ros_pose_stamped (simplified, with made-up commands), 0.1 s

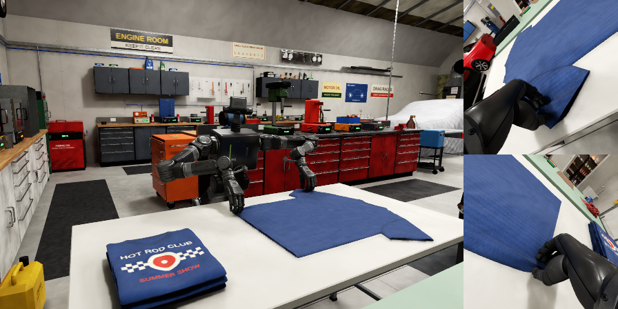R 525 -234 816, 1 0 -100, 100 0 1, 19, tips 15 29 125, 21 63 126, 4 63 125, -12 62 122, -28 65 109. L 408 274 816, 0 0 -100, -100 -1 0, 18, tips 15 -30 125, 21 -63 126, 4 -64 125, -12 -62 122, -28 -65 109. Base. Camera 1659 -842 1287, -88 45 -16, 45 89 1
right_pose: {position: {x: 0.5249, y: -0.2344, z: 0.8160}, orientation: {x: 0.706, y: 0.709, z: 0.002, w: 0.003}}
right_gripper: {position: 0.0185}
right_thumb: {thumb_x: 0.0154, thumb_y: 0.0294, thumb_z: 0.1245}
right_index: {index_x: 0.0209, index_y: 0.0626, index_z: 0.1257}
right_middle: {middle_x: 0.0042, middle_y: 0.0632, middle_z: 0.1251}
right_ring: {ring_x: -0.0124, ring_y: 0.0620, ring_z: 0.1218}
right_little: {little_x: -0.0276, little_y: 0.0653, little_z: 0.1094}
left_pose: {position: {x: 0.4077, y: 0.2741, z: 0.8162}, orientation: {x: -0.710, y: 0.704, z: -0.001, w: 0.001}}
left_gripper: {position: 0.0184}
left_thumb: {thumb_x: 0.0152, thumb_y: -0.0302, thumb_z: 0.1248}
left_index: {index_x: 0.0211, index_y: -0.0634, index_z: 0.1257}
left_middle: {middle_x: 0.0042, middle_y: -0.0638, middle_z: 0.1254}
left_ring: {ring_x: -0.0124, ring_y: -0.0619, ring_z: 0.1217}
left_little: {little_x: -0.0276, little_y: -0.0653, little_z: 0.1094}
base: {forward: 0.0000, left: 0.0000, turn_left: 0.000}

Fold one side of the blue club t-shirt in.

right_pose: {position: {x: 0.5265, y: -0.2346, z: 0.8122}, orientation: {x: 0.705, y: 0.709, z: -0.001, w: 0.000}}
right_gripper: {position: 0.0096}
right_thumb: {thumb_x: 0.0154, thumb_y: 0.0344, thumb_z: 0.1245}
right_index: {index_x: 0.0209, index_y: 0.0566, index_z: 0.1257}
right_middle: {middle_x: 0.0042, middle_y: 0.0582, middle_z: 0.1251}
right_ring: {ring_x: -0.0124, ring_y: 0.0570, ring_z: 0.1218}
right_little: {little_x: -0.0277, little_y: 0.0593, little_z: 0.1094}
left_pose: {position: {x: 0.4094, y: 0.2738, z: 0.8144}, orientation: {x: -0.710, y: 0.704, z: 0.000, w: 0.000}}
left_gripper: {position: 0.0086}
left_thumb: {thumb_x: 0.0152, thumb_y: -0.0362, thumb_z: 0.1248}
left_index: {index_x: 0.0211, index_y: -0.0574, index_z: 0.1258}
left_middle: {middle_x: 0.0043, middle_y: -0.0588, middle_z: 0.1254}
left_ring: {ring_x: -0.0124, ring_y: -0.0569, ring_z: 0.1217}
left_little: {little_x: -0.0276, little_y: -0.0603, little_z: 0.1094}
base: {forward: 0.0000, left: 0.0003, turn_left: 0.000}
